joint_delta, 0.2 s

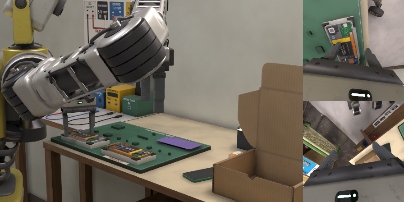R joints 124 55 -89 125 -57 101 -106, 300 -190 288, 0 0 -100, 0 100 0, 110. L joints 107 122 -116 134 76 -88 111, 199 434 53, 0 0 -100, -99 -13 0, 76. Torso joints 372. Base. Camera 50 -1222 521, 23 95 -21, 97 -23 0

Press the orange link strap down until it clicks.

R500500500500500500500500 L481491511496505512242505 B500500500
